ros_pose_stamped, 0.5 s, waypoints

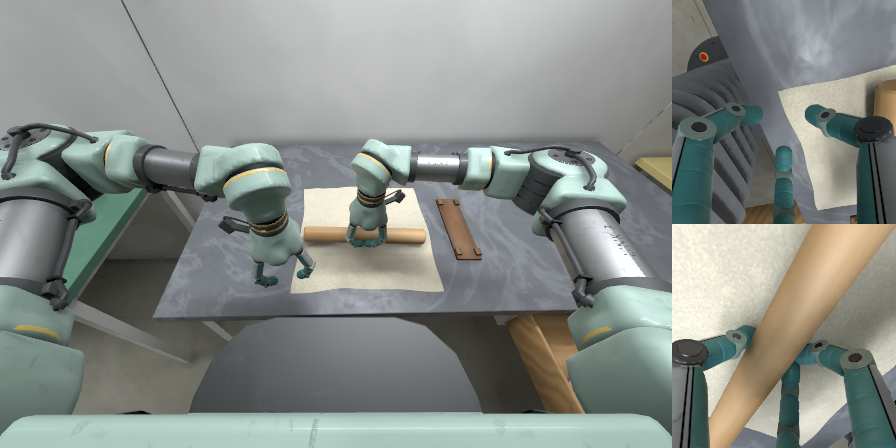R 476 -75 884, 0 0 -100, -100 2 0, 29, tips 0 -37 147, 9 13 141, -9 13 141. L 344 102 962, 0 0 -100, 97 25 0, 46, tips 0 31 147, 27 -15 146, -27 -16 146. Base. Head 0 50. Camera 104 0 1398, 64 0 -77, 0 -100 0
right_pose: {position: {x: 0.4761, y: -0.0746, z: 0.8842}, orientation: {x: -0.702, y: 0.712, z: 0.003, w: 0.000}}
right_gripper: {position: 0.0293}
right_thumb: {thumb_x: 0.0000, thumb_y: -0.0369, thumb_z: 0.1472}
right_index: {index_x: 0.0089, index_y: 0.0128, index_z: 0.1411}
right_middle: {middle_x: -0.0087, middle_y: 0.0128, middle_z: 0.1411}
left_pose: {position: {x: 0.3445, y: 0.1022, z: 0.9616}, orientation: {x: 0.614, y: 0.789, z: 0.000, w: 0.003}}
left_gripper: {position: 0.0458}
left_thumb: {thumb_x: 0.0000, thumb_y: 0.0308, thumb_z: 0.1468}
left_index: {index_x: 0.0265, index_y: -0.0155, index_z: 0.1462}
left_middle: {middle_x: -0.0269, middle_y: -0.0156, middle_z: 0.1462}
base: {forward: 0.0000, left: 0.0000, turn_left: 0.000}
head: {pan: -0.002, tilt: 0.874}

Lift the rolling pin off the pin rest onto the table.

right_pose: {position: {x: 0.4759, y: -0.0760, z: 0.8814}, orientation: {x: -0.705, y: 0.709, z: 0.003, w: 0.000}}
right_gripper: {position: 0.0152}
right_thumb: {thumb_x: 0.0000, thumb_y: -0.0049, thumb_z: 0.1347}
right_index: {index_x: 0.0108, index_y: -0.0078, index_z: 0.1361}
right_middle: {middle_x: -0.0106, middle_y: -0.0078, middle_z: 0.1361}
left_pose: {position: {x: 0.3447, y: 0.1019, z: 0.9612}, orientation: {x: 0.612, y: 0.791, z: 0.001, w: -0.003}}
left_gripper: {position: 0.0463}
left_thumb: {thumb_x: 0.0000, thumb_y: 0.0312, thumb_z: 0.1471}
left_index: {index_x: 0.0268, index_y: -0.0158, index_z: 0.1463}
left_middle: {middle_x: -0.0273, middle_y: -0.0155, middle_z: 0.1461}
base: {forward: -0.0002, left: 0.0004, turn_left: 0.001}
head: {pan: 0.003, tilt: 0.875}
